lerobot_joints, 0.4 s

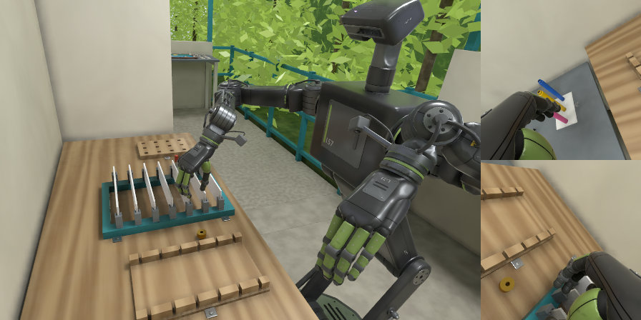R joints 80 50 -85 119 54 -68 54, 473 -135 961, 0 -3 -100, 94 35 -1, 37, tips 15 21 124, 23 73 125, 6 73 125, -10 40 66, -21 39 59. L joints 106 89 -77 138 78 -92 61, 349 339 1106, 0 0 -100, -97 -25 0, 96, tips 15 12 123, 21 -106 124, 4 -106 125, -13 -107 122, -28 -104 102. Torso joints 434. Base. Camera 666 615 1434, -36 -83 -43, -93 37 7
{"right_j1.pos": 80.2, "right_j2.pos": 49.6, "right_j3.pos": -85.4, "right_j4.pos": 119.1, "right_j5.pos": 53.5, "right_j6.pos": -68.3, "right_j7.pos": 53.7, "right_grip.pos": 39, "right_thumb_x.pos": 14.9, "right_thumb_y.pos": 20.9, "right_thumb_z.pos": 124.3, "right_index_x.pos": 23.4, "right_index_y.pos": 73.1, "right_index_z.pos": 125.0, "right_middle_x.pos": 6.5, "right_middle_y.pos": 73.4, "right_middle_z.pos": 125.4, "right_ring_x.pos": -9.9, "right_ring_y.pos": 40.3, "right_ring_z.pos": 66.2, "right_little_x.pos": -21.0, "right_little_y.pos": 39.4, "right_little_z.pos": 59.4, "left_j1.pos": 105.9, "left_j2.pos": 89.0, "left_j3.pos": -77.5, "left_j4.pos": 138.4, "left_j5.pos": 78.5, "left_j6.pos": -91.9, "left_j7.pos": 61.4, "left_grip.pos": 100, "left_thumb_x.pos": 15.0, "left_thumb_y.pos": 12.0, "left_thumb_z.pos": 123.1, "left_index_x.pos": 21.1, "left_index_y.pos": -105.6, "left_index_z.pos": 124.2, "left_middle_x.pos": 4.0, "left_middle_y.pos": -106.2, "left_middle_z.pos": 125.3, "left_ring_x.pos": -12.6, "left_ring_y.pos": -106.9, "left_ring_z.pos": 121.5, "left_little_x.pos": -28.1, "left_little_y.pos": -104.4, "left_little_z.pos": 102.2, "t1.pos": 433.9, "forward.pos": 0.0, "left.pos": 0.0, "turn_left.pos": 0.0}

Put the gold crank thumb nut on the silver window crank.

{"right_j1.pos": 74.3, "right_j2.pos": 41.4, "right_j3.pos": -87.7, "right_j4.pos": 113.0, "right_j5.pos": 48.3, "right_j6.pos": -62.0, "right_j7.pos": 51.1, "right_grip.pos": 39, "right_thumb_x.pos": 15.0, "right_thumb_y.pos": 20.3, "right_thumb_z.pos": 124.5, "right_index_x.pos": 23.4, "right_index_y.pos": 73.4, "right_index_z.pos": 124.9, "right_middle_x.pos": 6.2, "right_middle_y.pos": 73.4, "right_middle_z.pos": 125.7, "right_ring_x.pos": -9.9, "right_ring_y.pos": 40.6, "right_ring_z.pos": 66.2, "right_little_x.pos": -21.4, "right_little_y.pos": 39.5, "right_little_z.pos": 59.5, "left_j1.pos": 105.9, "left_j2.pos": 89.0, "left_j3.pos": -77.5, "left_j4.pos": 138.4, "left_j5.pos": 78.5, "left_j6.pos": -91.8, "left_j7.pos": 61.4, "left_grip.pos": 100, "left_thumb_x.pos": 15.0, "left_thumb_y.pos": 11.9, "left_thumb_z.pos": 123.1, "left_index_x.pos": 21.1, "left_index_y.pos": -105.6, "left_index_z.pos": 124.2, "left_middle_x.pos": 4.0, "left_middle_y.pos": -106.2, "left_middle_z.pos": 125.3, "left_ring_x.pos": -12.6, "left_ring_y.pos": -106.9, "left_ring_z.pos": 121.5, "left_little_x.pos": -28.1, "left_little_y.pos": -104.4, "left_little_z.pos": 102.2, "t1.pos": 433.9, "forward.pos": 0.0, "left.pos": 0.0, "turn_left.pos": 0.0}
